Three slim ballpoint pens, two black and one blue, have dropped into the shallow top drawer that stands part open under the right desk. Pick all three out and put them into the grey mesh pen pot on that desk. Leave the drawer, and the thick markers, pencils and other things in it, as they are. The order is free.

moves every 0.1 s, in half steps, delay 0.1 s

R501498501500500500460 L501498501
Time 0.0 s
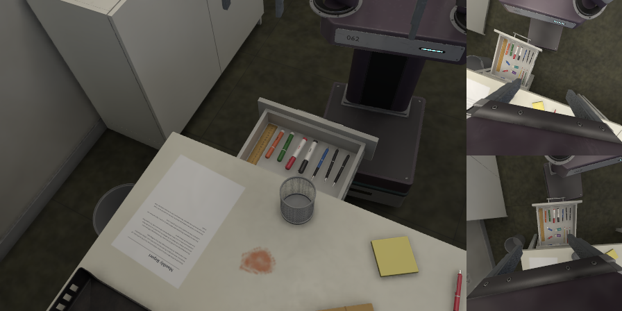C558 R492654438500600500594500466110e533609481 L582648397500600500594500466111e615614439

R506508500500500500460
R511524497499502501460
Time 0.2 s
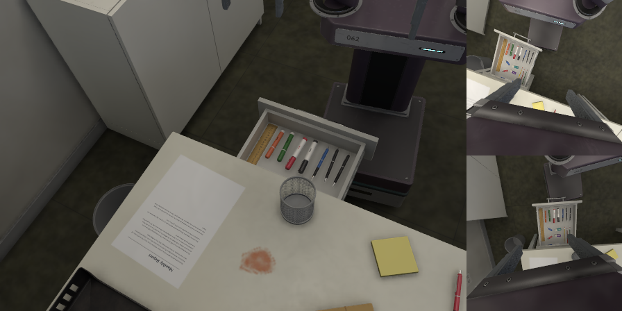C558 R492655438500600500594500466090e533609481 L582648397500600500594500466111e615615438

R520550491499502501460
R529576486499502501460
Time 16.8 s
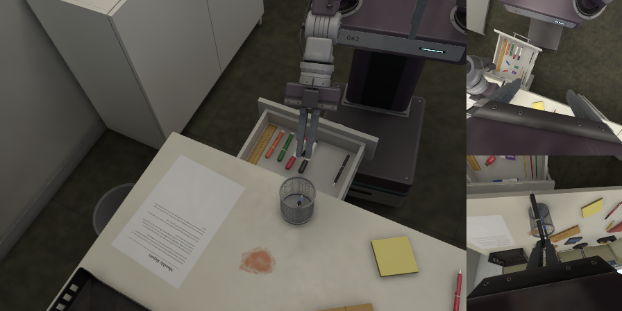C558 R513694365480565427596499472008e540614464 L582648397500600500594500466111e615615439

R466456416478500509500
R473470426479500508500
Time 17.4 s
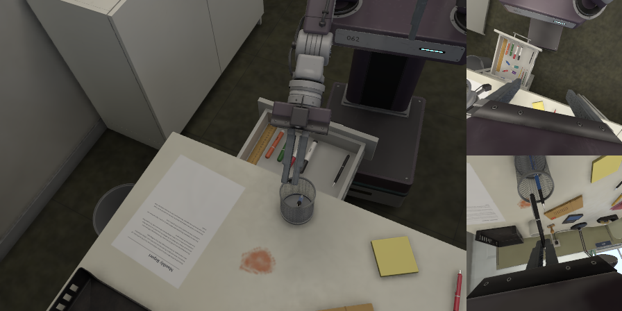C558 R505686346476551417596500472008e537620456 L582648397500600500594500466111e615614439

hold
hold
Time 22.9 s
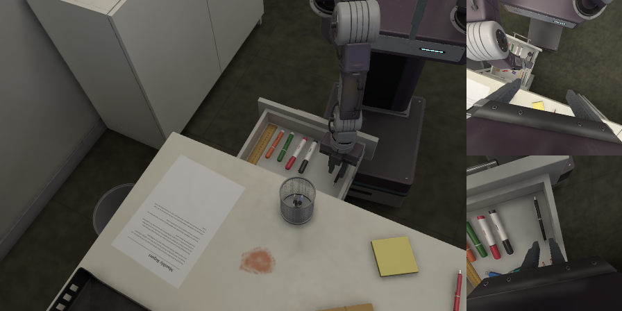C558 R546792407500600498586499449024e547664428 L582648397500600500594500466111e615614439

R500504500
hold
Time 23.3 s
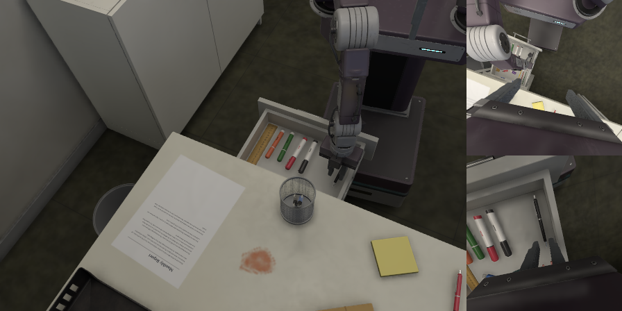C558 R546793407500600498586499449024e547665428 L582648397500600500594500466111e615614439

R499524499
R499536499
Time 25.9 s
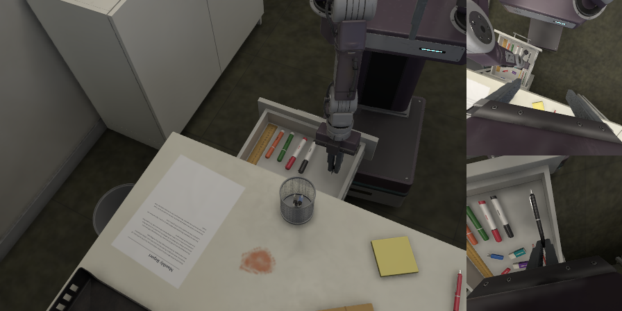C558 R541771401498597475588490454008e544642436 L582648397500600500594500466111e615615439

R468390470469494510500
R466390466471494511500
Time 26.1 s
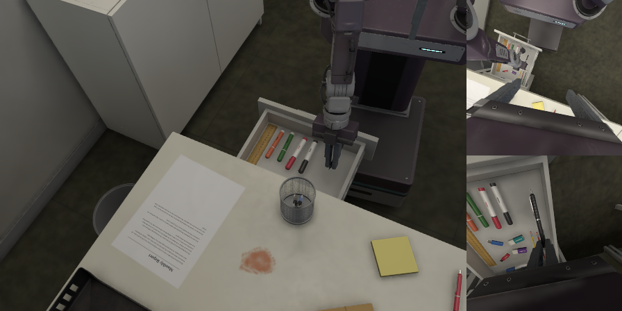C558 R538760398496593464590488458008e543633442 L582648397500600500594500466111e615615439

R466390463472494512500
R463392460474494514500
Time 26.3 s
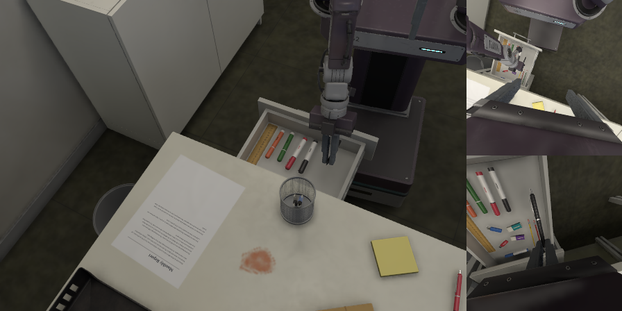C558 R534749395493589455591487461008e542627448 L582648397500600500594500466111e615615439

R460394457475496512500
R462396453478496512500
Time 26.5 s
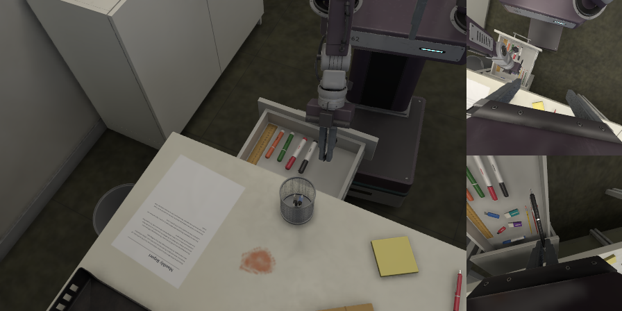C558 R531738391490584447592488464008e541621454 L582648397500600500594500466111e615615439

R460398452482496513500
R460402449485496513500
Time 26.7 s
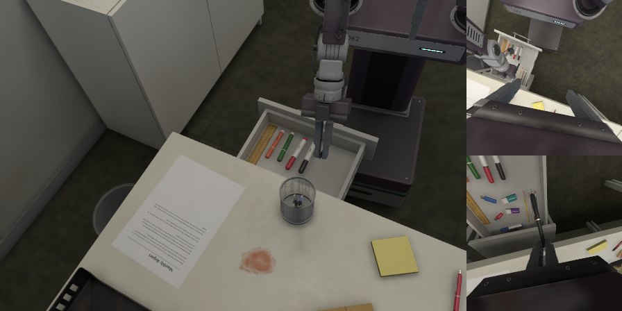C558 R527728386488580441593489466008e541617459 L582648397500600500594500466111e615615439

R457404446485496513500
R459404445486496512500
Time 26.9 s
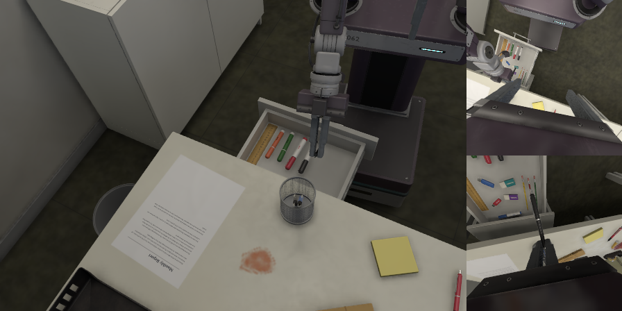C558 R522718380485576436594491468008e541615462 L582648397500600500594500466111e615615438

R459404445486498512500
R457408441486498512500
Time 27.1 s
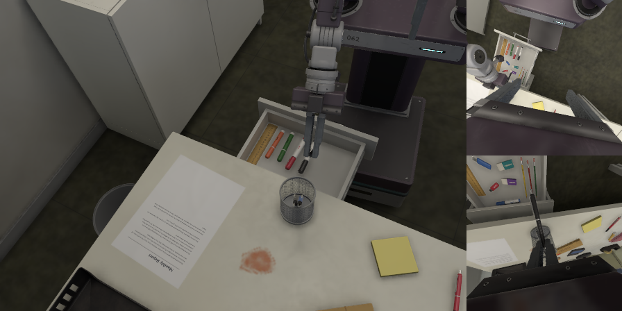C558 R518708374483572433595494470008e541614465 L582648397500600500594500466111e615615438

R455414434485498513500
R454426424482500513500
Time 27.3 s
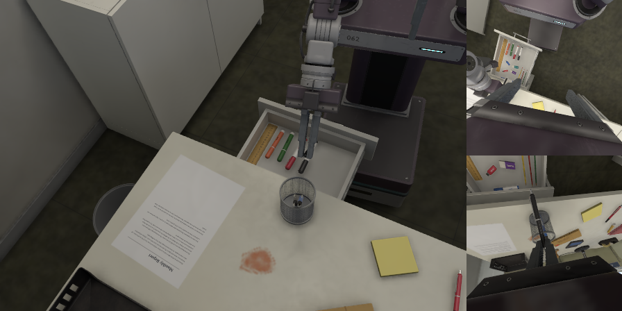C558 R514699368481568429596497471008e540614465 L582648397500600500594500466111e615615439

R455438417478500512500
R459454418476500511500
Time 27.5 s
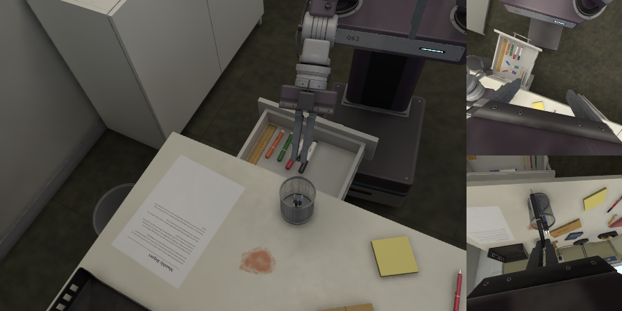C558 R509691359478563425596499471008e539616461 L582648397500600500594500466111e615615439

R468470426478502509500
R478482447483502506500
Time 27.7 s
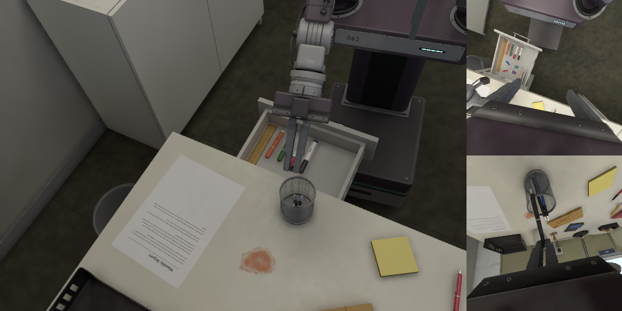C558 R505687351476556421596500471008e537619457 L582648397500600500594500466111e615614439

R486490468487502505500
R495496487
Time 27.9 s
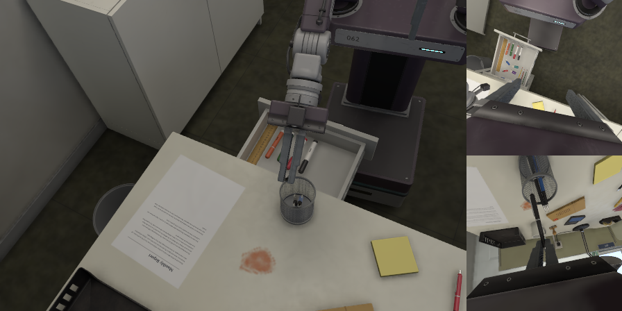C558 R503686346475552418596500471008e536621455 L582648397500600500594500466111e615614439

R500496497
hold
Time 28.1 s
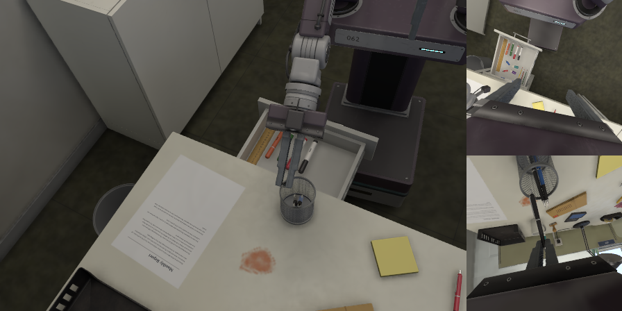C558 R502686344474550417595500470008e536621455 L582648397500600500594500466111e615614439

hold
R501500501
hold
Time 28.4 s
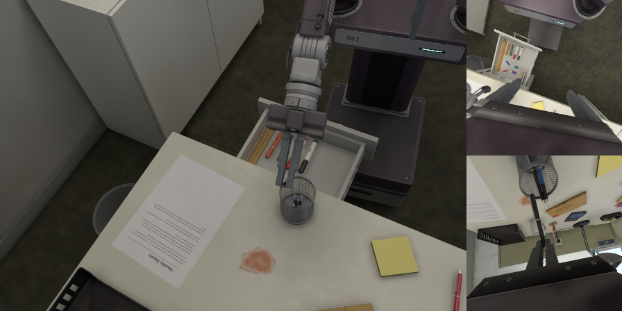C558 R502686344474550417595500470008e536621455 L582648397500600500594500466111e615614439

hold
R502506504494500500500
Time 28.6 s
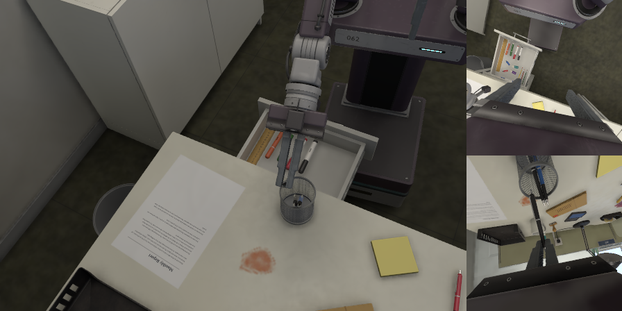C558 R502686344474550417595500470008e536621455 L582648397500600500594500466111e615614439

R500516508490500502500
R500536514486500503500
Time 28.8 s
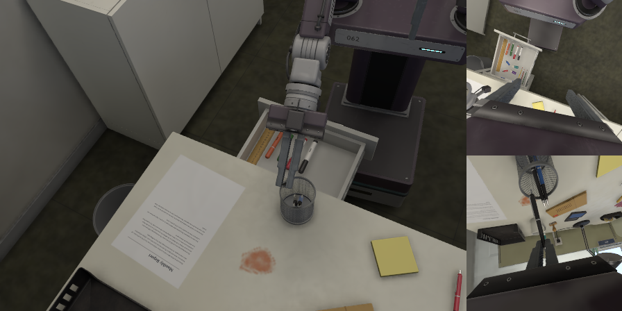C558 R502687345474548416595500470008e536622454 L582648397500600500594500466111e615614439

R502554516483500506500
R503564517486500506500
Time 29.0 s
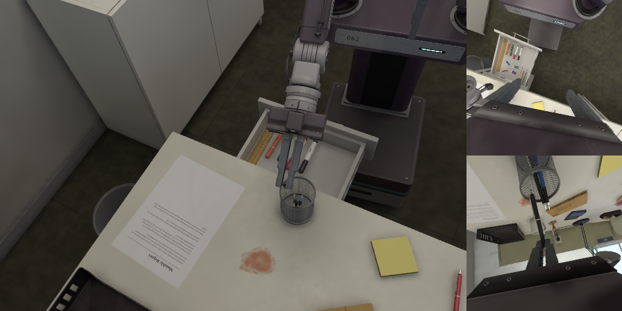C558 R502691346473543414595500470008e535624452 L582648397500600500594500466111e615614439

R503566514490500505500
R503564514493500502500
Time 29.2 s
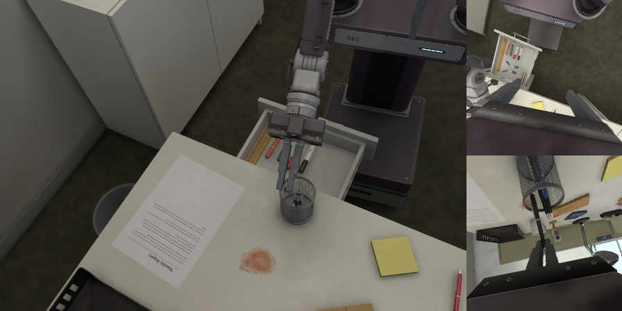C558 R503698348472538412595500470008e534627449 L582648397500600500594500466111e615614439

R503560511494500500500
R502544510496500502500
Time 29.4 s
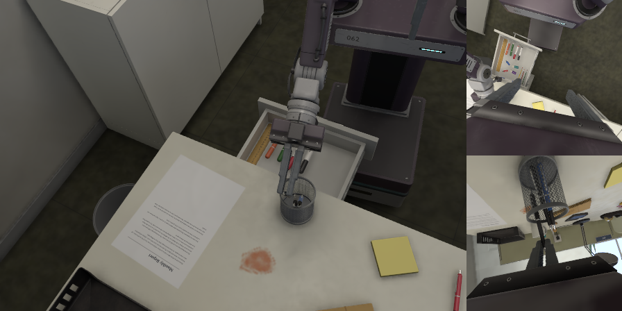C558 R503705349472536411595500470008e533631446 L582648397500600500594500466111e615614439

R502526507
R502510504
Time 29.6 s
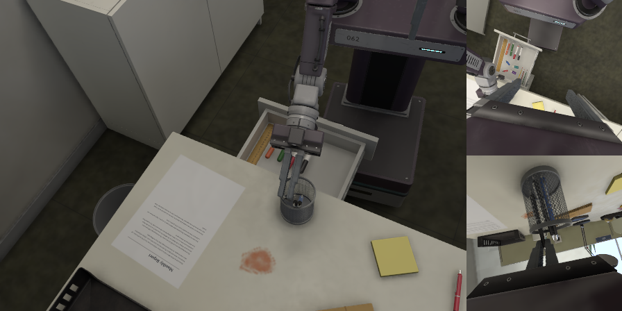C558 R503709349472535410596500470008e533633444 L582648397500600500594500466111e615614439

hold
R501498501
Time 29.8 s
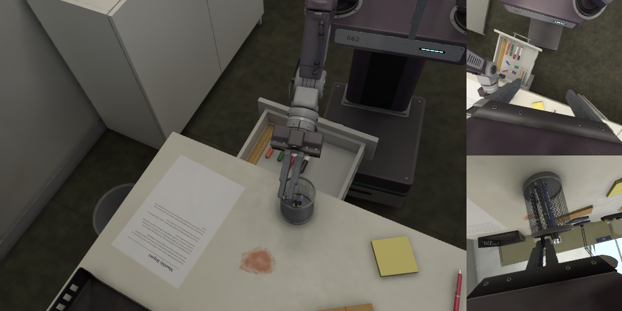C558 R503710350472535410596500470008e533633444 L582648397500600500594500466111e615614439

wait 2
R501498501500500500516
hold
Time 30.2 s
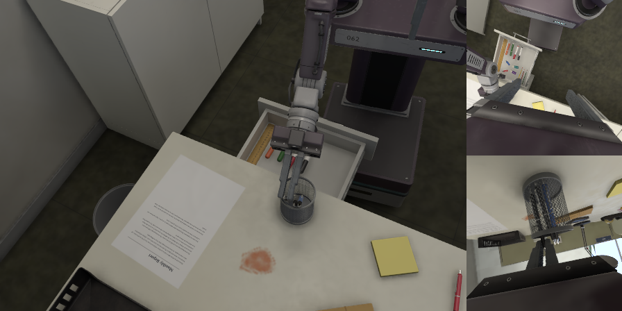C558 R503710350472535410596500470008e533633444 L582648397500600500594500466111e615614439

hold
hold
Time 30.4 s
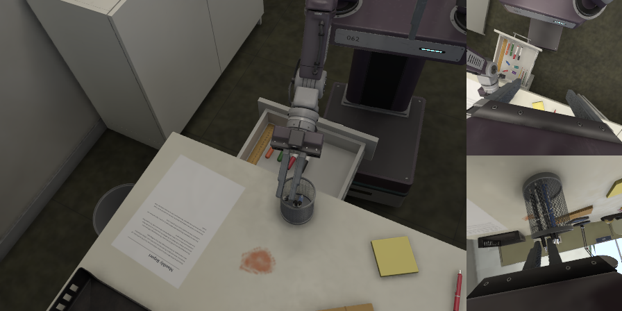C558 R503711350472535410596500470024e533633444 L582648397500600500594500466111e615614439

hold
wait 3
R505494515504500498500
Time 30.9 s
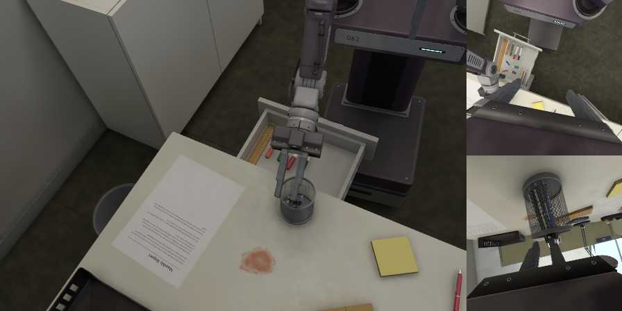C558 R503710350472535410596500470024e533633444 L582648397500600500594500466111e615614439

R510486531510500495500
R519474556520500494500
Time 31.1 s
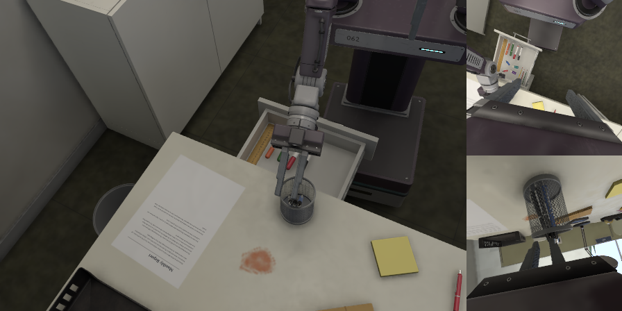C558 R504709352473538412596500470024e533630446 L582648397500600500594500466111e615614439

R525462576527500492500
R528450584534500490500
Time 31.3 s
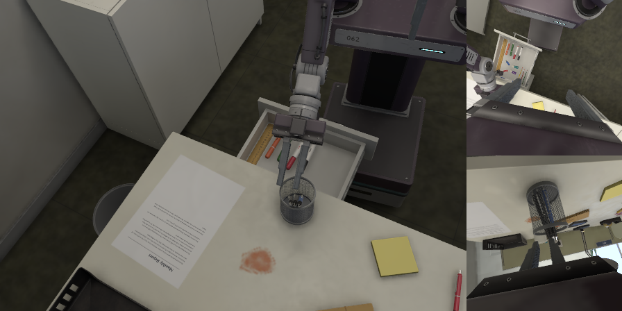C558 R506706360474546415596500470024e536623453 L582648397500600500594500466111e615614439

R525442581535500489500
R522444570532500489500
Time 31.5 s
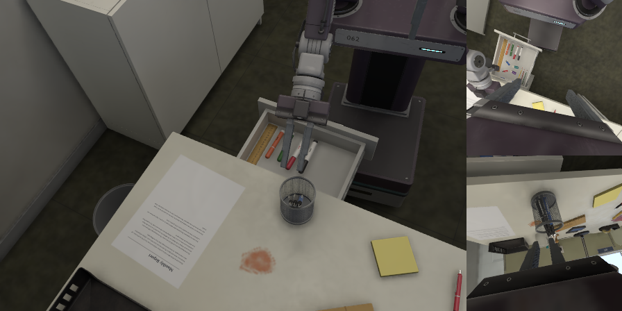C558 R509700368476557422596500470024e539615463 L582648397500600500594500466111e615615439

R517450557527500492500
R514464538520500494500
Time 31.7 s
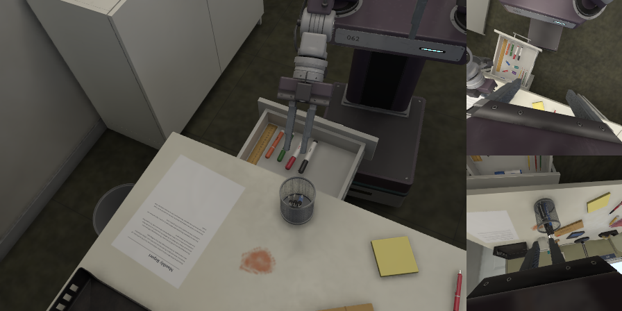C558 R510696373477563426595500470024e540612468 L582648397500600500594500466111e615615439

R509476522513500495500
R503488511507500498500
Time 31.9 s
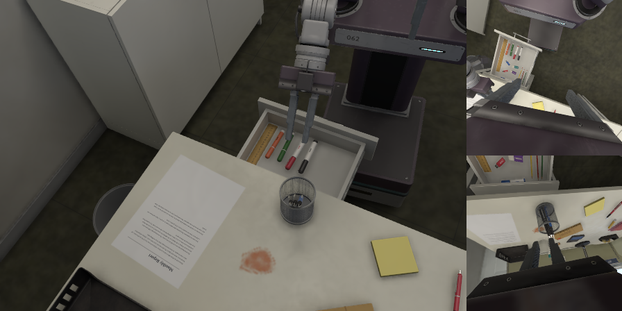C558 R512693377478569431595500470024e542609474 L582648397500600500594500466111e615615438

hold
hold
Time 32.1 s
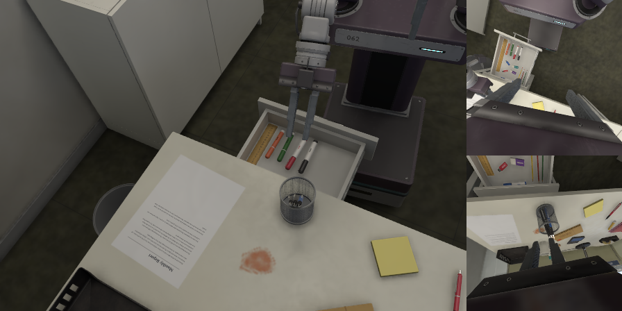C558 R512692377479570432595500470024e542609474 L582648397500600500594500466111e615615438

hold
hold
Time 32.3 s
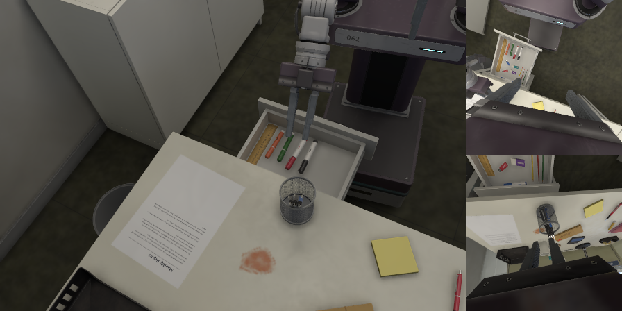C558 R512692377479570432595500470024e542609474 L582648397500600500594500466111e615615438

hold
hold
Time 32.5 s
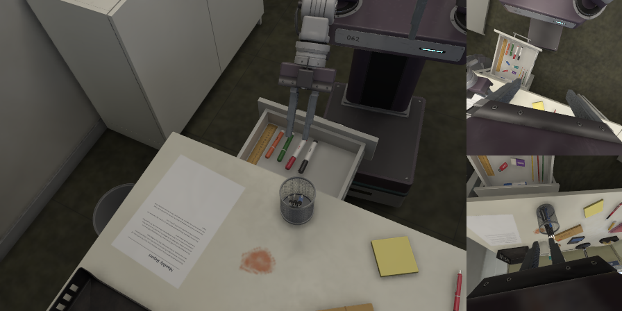C558 R512692377479570432595500470024e542609474 L582648397500600500594500466111e615615439

hold
hold
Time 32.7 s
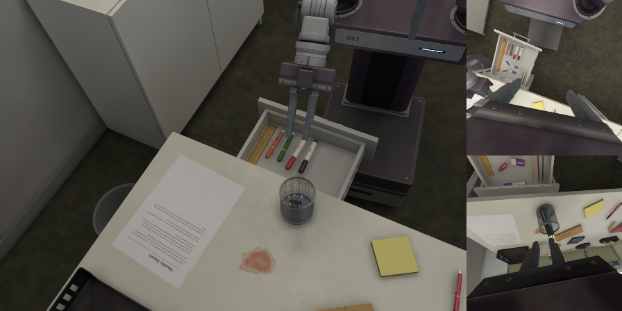C558 R512692377479570432595500470024e542609474 L582648397500600500594500466111e615615438

hold
hold
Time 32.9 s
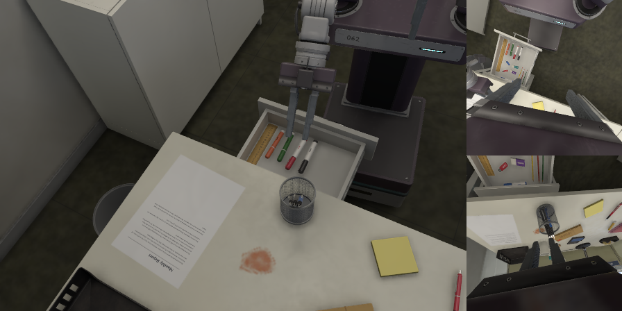C558 R512692377479570432595500470024e542609474 L582648397500600500594500466111e615615438

done
